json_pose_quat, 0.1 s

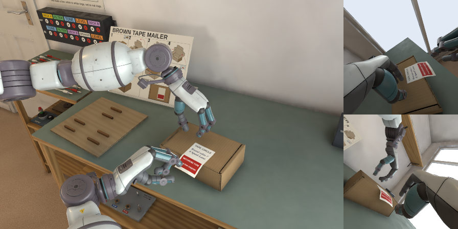R 503 -168 106, 61 -55 -58, 56 -22 80, 16, tips 21 33 153, 23 83 155, 8 54 93. L 677 -134 121, 1 -1 -100, -7 100 -1, 30, tips 22 -33 153, 30 -83 154, 5 -83 154. Base. Camera 56 -500 710, 66 47 -59, 54 -84 -6
{"right": {"position": [0.503, -0.168, 0.106], "rotation": [0.438, 0.769, 0.444, 0.142], "gripper": 0.016, "thumb": [0.021, 0.033, 0.153], "index": [0.023, 0.083, 0.155], "middle": [0.008, 0.054, 0.093]}, "left": {"position": [0.677, -0.134, 0.121], "rotation": [0.005, -0.034, 0.999, -0.003], "gripper": 0.030, "thumb": [0.022, -0.033, 0.153], "index": [0.030, -0.083, 0.154], "middle": [0.005, -0.083, 0.154]}, "base": [0.000, 0.000, 0.000]}

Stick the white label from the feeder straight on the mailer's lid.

{"right": {"position": [0.502, -0.167, 0.102], "rotation": [0.433, 0.771, 0.446, 0.137], "thumb": [0.022, 0.033, 0.153], "index": [0.023, 0.084, 0.155]}, "left": {"position": [0.703, -0.109, 0.120], "rotation": [0.005, -0.043, 0.999, -0.003], "thumb": [0.021, -0.032, 0.153], "index": [0.030, -0.083, 0.155]}}
